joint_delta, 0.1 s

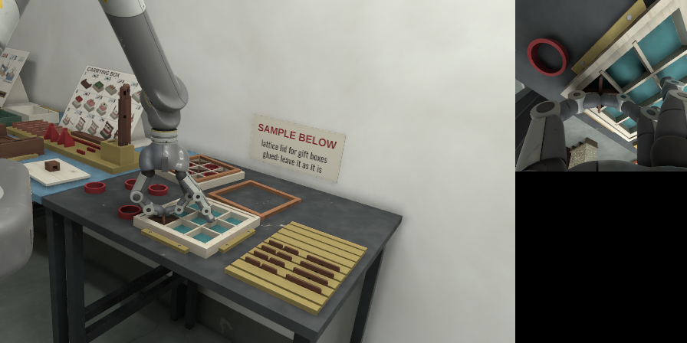R joints -48 29 -15 122 -4 36 35, 437 230 30, 2 -8 -100, 96 -26 4, 0, tips 0 -13 158, 30 106 171, 0 8 160, -30 105 171. Torso joints 702. Camera 175 -613 447, 49 81 -31, 87 -48 11

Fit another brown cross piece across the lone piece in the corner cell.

R487496493520506455524500t500503499i500499500m500497498r500499501
